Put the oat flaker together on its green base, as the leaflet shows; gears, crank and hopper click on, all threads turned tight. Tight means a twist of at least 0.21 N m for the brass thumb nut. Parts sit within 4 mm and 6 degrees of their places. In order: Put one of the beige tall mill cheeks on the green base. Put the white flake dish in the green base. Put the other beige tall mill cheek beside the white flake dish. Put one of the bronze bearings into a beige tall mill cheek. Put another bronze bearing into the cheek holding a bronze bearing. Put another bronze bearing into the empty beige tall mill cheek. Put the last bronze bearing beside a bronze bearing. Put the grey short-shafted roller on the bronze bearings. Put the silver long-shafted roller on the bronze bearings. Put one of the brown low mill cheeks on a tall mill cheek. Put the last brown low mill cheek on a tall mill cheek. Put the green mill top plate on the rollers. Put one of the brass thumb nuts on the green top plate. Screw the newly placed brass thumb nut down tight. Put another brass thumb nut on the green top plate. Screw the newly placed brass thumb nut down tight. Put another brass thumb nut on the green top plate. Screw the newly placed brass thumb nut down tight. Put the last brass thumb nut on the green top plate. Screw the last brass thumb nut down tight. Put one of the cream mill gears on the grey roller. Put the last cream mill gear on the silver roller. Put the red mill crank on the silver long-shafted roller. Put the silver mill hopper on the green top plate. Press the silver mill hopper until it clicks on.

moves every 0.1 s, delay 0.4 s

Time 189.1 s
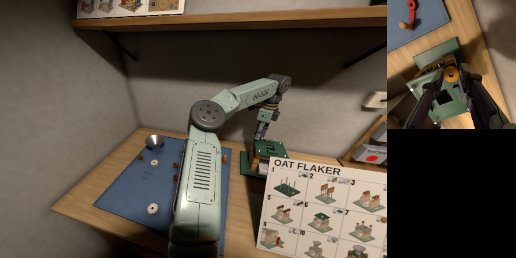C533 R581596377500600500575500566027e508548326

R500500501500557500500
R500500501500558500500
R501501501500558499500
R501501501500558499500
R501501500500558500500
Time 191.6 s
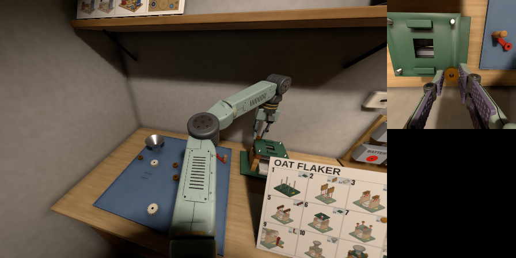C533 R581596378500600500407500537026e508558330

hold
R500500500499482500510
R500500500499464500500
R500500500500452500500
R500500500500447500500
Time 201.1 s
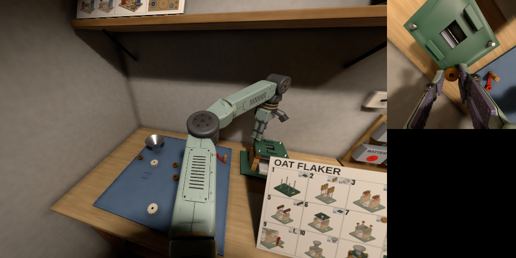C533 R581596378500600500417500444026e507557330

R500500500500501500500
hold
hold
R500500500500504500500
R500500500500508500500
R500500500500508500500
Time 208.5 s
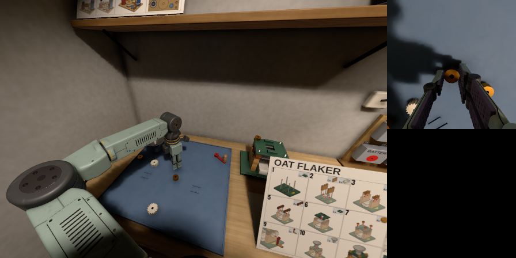C533 R476629362499600500557500418026e423567289

R545471498500475500500
R548473497500474500500
R548476497500474500500e525482521
R550477497500473499500e525494525
R550478498500473499500e528494525
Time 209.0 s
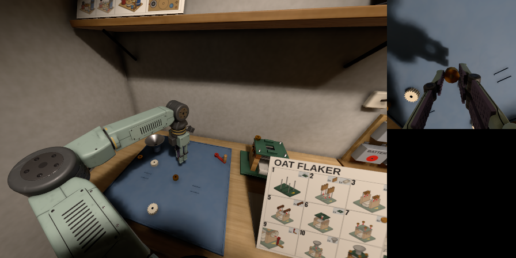C533 R486615361500600500572500430026e428558292

R549480498500474500500e531488522
R551480497500474500500e533492524
R551481497500474500500e534494523
R551483497500474499500e536496523
R552483497500474500500e539497522
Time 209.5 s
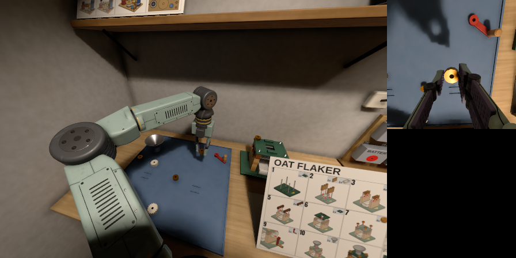C533 R512602360500600500596500471026e441550304

R552485497500474500500e541493518
R553486497501474500500e543494516
R553487497501474500500e545498516
R549490497500475499500e542498512
R544494498500478499500
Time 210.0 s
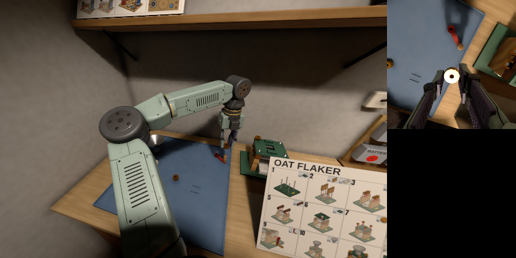C533 R539592358500600499598500518026e460547316

R539499498501482499500
R532504498501487500500
R519511499500493500500
R508515500
R501511500
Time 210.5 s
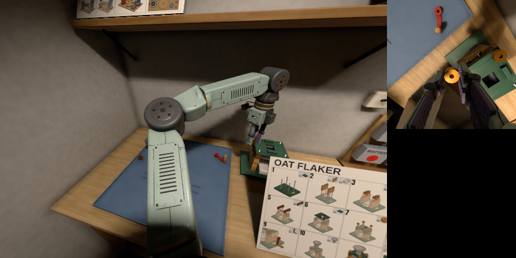C533 R565586357500600499581501559026e483544323

hold
hold
hold
R500500500
R500502500
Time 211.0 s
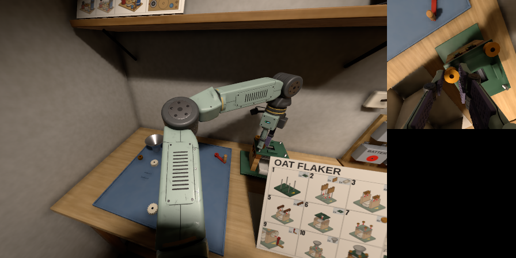C533 R574591356500600499573500569026e491544325

R501504501501500500500
R501505501
R500505500
R500504500
R500504500
R500505500
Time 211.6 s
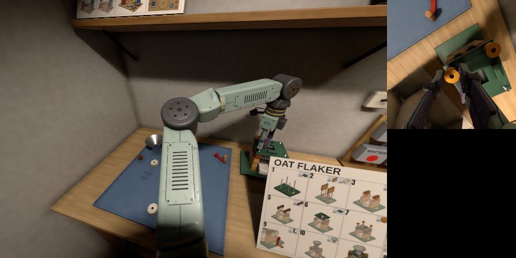C533 R574592357500600500573500569026e491545325

R500506500
R500505500
R500504500
hold
R500500500
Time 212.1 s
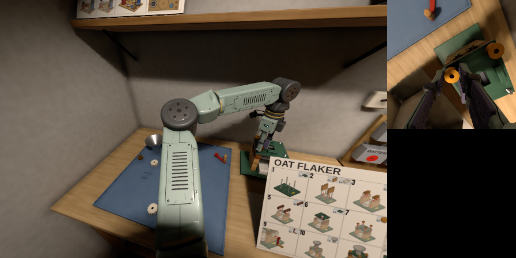C533 R574595357500600500573500568026e490546325

hold
hold
hold
hold
hold
R501500500500502500500
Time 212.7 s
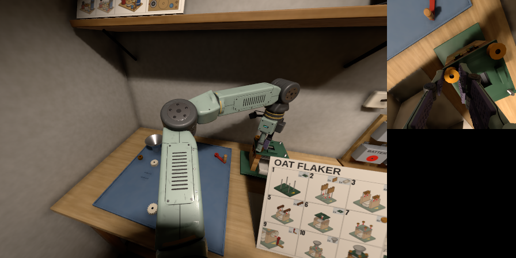C533 R574596356500600500573500569026e490546325

R501501500500516500500
R501501500500532500500
R501501500500542500500
R501501500500546500500
R501501500500548500500
R501501500500548500500
R501501500500549500500
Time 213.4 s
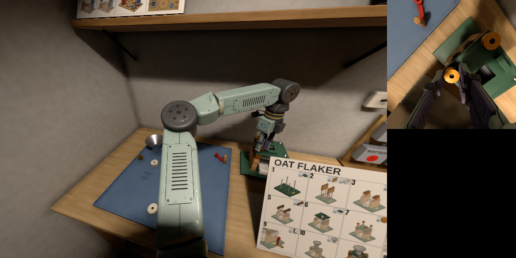C533 R574596357500600500590500543026e490548326

R501502500500548500500
R501502500500548500500
R500501500500549500500
R500501500500548500500
R500501500500548500500
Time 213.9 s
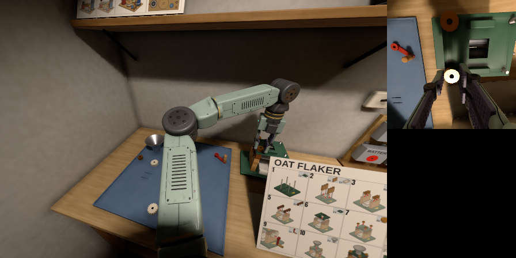C533 R574596357500600500592500460026e490553328

R500501500500548500500
R500501500500549500500
R500501500500548500500
R500501500500549500500
R500501500500548500500
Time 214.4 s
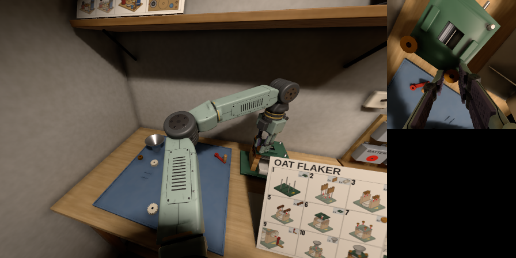C533 R574596357500600500527500404026e491557330

R500501500500549500500
R500501500500549500500
R500501500500548500500
R500501500500548500500
R500502500500548500500
